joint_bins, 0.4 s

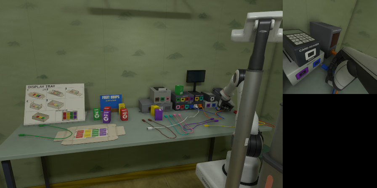R joints 28 29 93 -42 18 77, 742 -357 819, 41 11 -91, 37 -93 6, 0, tips 25 58 155, 26 79 157, 9 62 98, -14 58 87, -30 57 79. Torso joints 344. Base. Camera -563 670 1391, 94 -21 -27, -21 -98 1

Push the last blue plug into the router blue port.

128 128 128 128 128 127 15 127 112 130 126 142 129 128 128 130 128 126 133 127 127 133 128 128 128 128
